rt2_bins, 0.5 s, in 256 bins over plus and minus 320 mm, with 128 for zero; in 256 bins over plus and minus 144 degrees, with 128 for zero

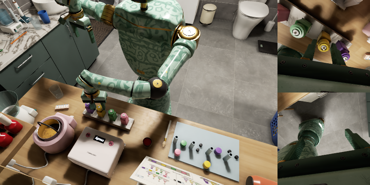R 289 -281 284, 0 0 -100, 0 -100 0, 110. L 534 -15 98, 0 1 -100, 51 -86 0, 39. Base. Camera 792 431 805, -50 -36 -79, -54 84 -4

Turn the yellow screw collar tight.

0 128 128 128 128 128 128 0 128 128 128 128 128 184 165 128 128 128
